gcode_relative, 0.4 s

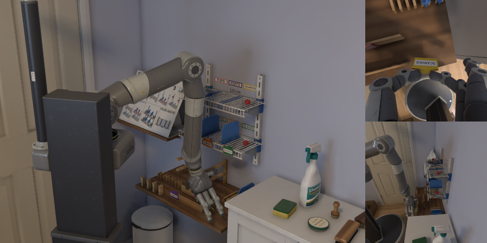R 411 -319 71, 13 -19 -97, -74 -67 3, 16, tips 0 -23 158, 30 98 176, 0 17 160, -30 95 175. Base. Camera -1366 -697 1131, 91 25 -34, 26 -97 0

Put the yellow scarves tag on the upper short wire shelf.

G91 G1 X4.8 Y-0.8 Z46.4 A-3.0 B4.8 C15.5 S0.9
